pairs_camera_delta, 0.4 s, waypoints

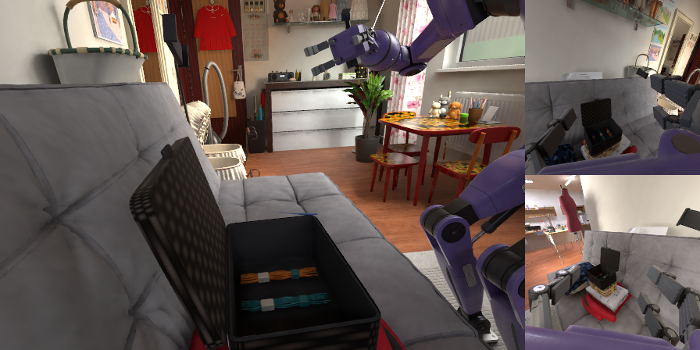R 177 -313 686, -53 46 -71, -74 14 65, 110. L 296 -226 103, -89 -4 45, 38 -61 70, 128. Camera 462, -4 -94 -33

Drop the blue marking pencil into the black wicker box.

R: position x=-20 y=+91 z=+64 rotation rx=+10.8 ry=+13.1 rz=-11.9 grip=-22 | L: position x=+0 y=+0 z=+0
